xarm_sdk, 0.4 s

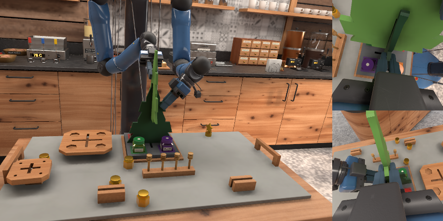R 514 4 328, 84 -1 -54, -1 -100 0, 12. L 542 48 208, 0 -65 -76, -100 0 0, 8. Base. Camera 1496 -185 541, -91 24 -34, 22 97 8
right.set_servo_cartesian([514.2, 3.6, 327.6, 179.5, -57.5, -0.3])
right.set_gripper_position(110)
left.set_servo_cartesian([542.4, 48.2, 207.9, 179.8, -40.2, -90.0])
left.set_gripper_position(70)
base.move(0.0, 0.0, 0.0)

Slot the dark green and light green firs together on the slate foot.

right.set_servo_cartesian([513.1, 3.8, 276.3, 179.5, -57.6, -0.3])
right.set_gripper_position(3)
left.set_servo_cartesian([542.1, 48.2, 208.4, 179.8, -40.3, -90.0])
left.set_gripper_position(3)
